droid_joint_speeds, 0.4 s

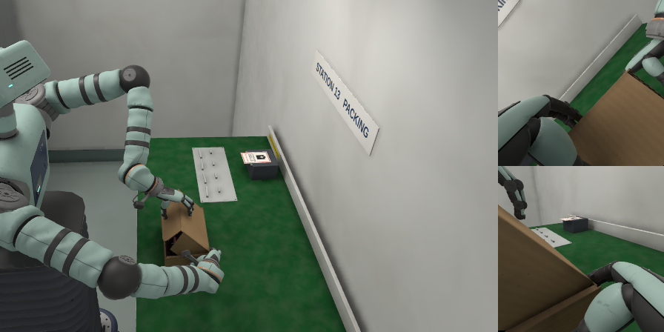R joints 73 47 -97 66 -18 43 124, 531 -109 66, -41 58 -70, 81 58 1, 81, tips 12 -11 103, 17 89 104, 4 90 106. L joints 116 26 -115 112 71 -80 153, 467 -7 164, 18 0 -98, -98 -2 -18, 64, tips 12 0 104, 18 -76 105, 4 -77 105. Torso joints 280. Base. Camera 399 -1019 1123, 21 78 -59, 98 -19 11

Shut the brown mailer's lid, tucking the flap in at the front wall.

[0.00, 0.00, 0.00, 0.00, 0.00, 0.00, 0.00, 0.00, 0.000, 0.000, 0.000, -0.001, -0.003, 0.001, 0.000, 0.000, 0.000, -0.02, 0.00, 0.00, -0.02, -0.01, 0.01, -0.02, 0.41, 0.002, -0.005, -0.002, 0.000, 0.000, 0.000, 0.000, 0.000, 0.000, 0.000, 0.000, 0.000, 0.000]
